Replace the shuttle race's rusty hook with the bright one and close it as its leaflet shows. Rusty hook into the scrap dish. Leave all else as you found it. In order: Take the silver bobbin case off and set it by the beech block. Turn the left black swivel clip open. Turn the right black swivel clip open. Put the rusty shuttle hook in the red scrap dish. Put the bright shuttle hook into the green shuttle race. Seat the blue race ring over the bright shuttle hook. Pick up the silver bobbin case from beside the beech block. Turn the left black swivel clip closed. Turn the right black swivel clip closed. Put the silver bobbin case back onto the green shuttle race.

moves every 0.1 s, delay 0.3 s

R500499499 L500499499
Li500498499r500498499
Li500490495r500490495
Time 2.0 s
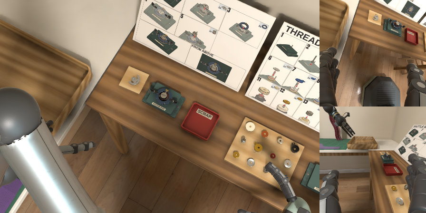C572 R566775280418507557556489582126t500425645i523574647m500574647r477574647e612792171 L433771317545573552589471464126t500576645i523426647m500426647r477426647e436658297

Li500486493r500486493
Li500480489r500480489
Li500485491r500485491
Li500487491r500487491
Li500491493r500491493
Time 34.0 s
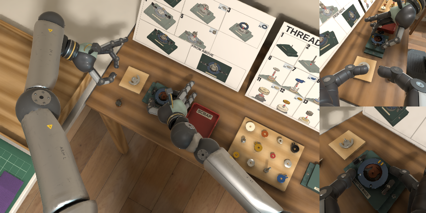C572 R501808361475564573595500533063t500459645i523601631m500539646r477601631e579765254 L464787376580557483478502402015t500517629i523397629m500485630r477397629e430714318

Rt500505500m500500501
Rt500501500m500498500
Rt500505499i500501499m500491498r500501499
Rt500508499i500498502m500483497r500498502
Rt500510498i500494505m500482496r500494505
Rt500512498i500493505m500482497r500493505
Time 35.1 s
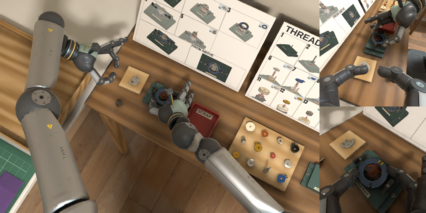C572 R501807360474564573594500533052t500464645i523592638m500534646r477592638e579765254 L464787376580557483478502402015t500517629i523397629m500485630r477397629e430714318

R500482498
R502472497i500498501r500498501
R509465491500501500500e507499500
R518463485499502500500e513503495 L503499496
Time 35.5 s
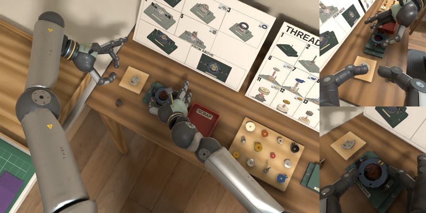C572 R501805360474564572594500533051t500465645i523586642m500534647r477587641e579765254 L464787376580557483478502402015t500517629i523397629m500485630r477397629e430714318

R528470477500503500500i500499501r500498501e520510486 L513500493500502500500e496502498
R536483470500503500500e525515477 L524502488500504500500e490503495
R541487467500504501500e526516472 L536504484500505499500e486506492
R540488467500504500500i500503498r500498501e522515471 L543506482500505499500e490508493
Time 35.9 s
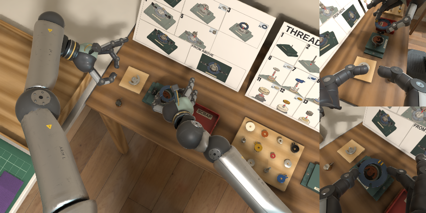C572 R505792357475564573595500532051t500465645i523584643m500534647r477585642e583765252 L465787375580557483478502402015t500517629i523397629m500485630r477397629e429714318

R541489467500504500500e517516468 L547507481500506499500e499511497
R540489468500504500500e511517467 L547507482500506499500e507512501
R539489468500504500500e504517466 L546508483500506499500
R540488467500504500500i500499500r500498501e494518463 L543511483500506499500
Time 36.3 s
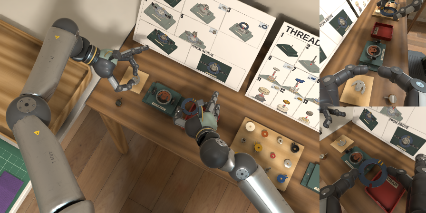C572 R525785342480564574597500526051t500465645i523585643m500534647r477583643e595772241 L482790369579556476470501405015t500517629i523397629m500485630r477397629e424716315

R539488468499504501500e480521464 L531517487500504499500
R536489470500504501500i500498501e463519466 L518522492500502499500
R529491476500503500500i500496502e453517474 L507523496
R522494481e450511484 L503521498
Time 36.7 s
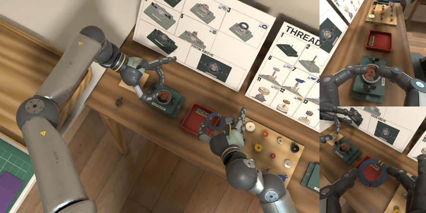C572 R543780329484564575598500521051t500465645i523586641m500534647r477582644e598780224 L501795363577555468461501408015t500517629i523397629m500485630r477397629e427721316

R512497489e467504494 L500512499
R504499496499501500500i500497501r500499500e488500500 L500503499
Re498500502
Ri500497501r500499500
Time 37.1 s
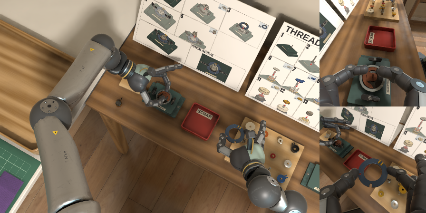C572 R555777319487564576599500517051t500465645i523583643m500534647r477581644e580788212 L504804361577554467460501408015t500517629i523397629m500485630r477397629e433726317

Ri500497501m500482496r500498501
hold
hold
L500499499
hold
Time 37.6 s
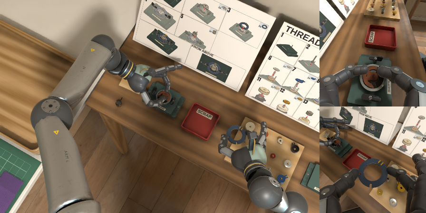C572 R555777319487564576599500516051t500465645i523579644m500534646r477579645e576788211 L504805362577554467460501408015t500517629i523397629m500485630r477397629e434727317

hold
hold
L500500498
L499502498
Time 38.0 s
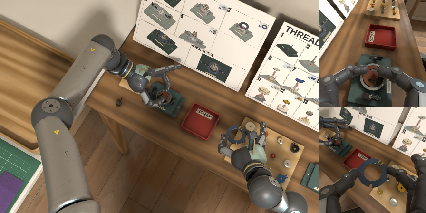C572 R555777319487564575599500516051t500465645i523578645m500534646r477578645e576788211 L504805362577554467460501408015t500517629i523397629m500485630r477397629e434727317

L499504498
L500504498
L500504498
L500503498
L500502498
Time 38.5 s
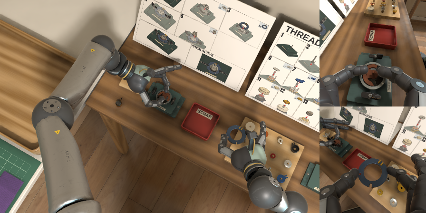C572 R555777319487564575599500516051t500465645i523578645m500534646r477578645e576788211 L504806362577554467460502408015t500517629i523397629m500485630r477397629e435727317

L500502498
L500502498
L500502498
L500498498
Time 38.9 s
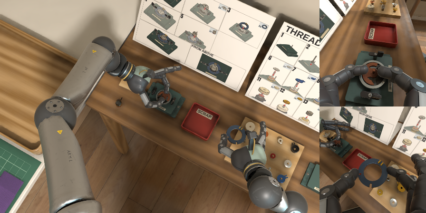C572 R555777319487564575599500516051t500465645i523578645m500534646r477578645e576788211 L503808362577554467460501408015t500517629i523397629m500485630r477397629e436728317

Lt500500501
L501499499
hold
hold
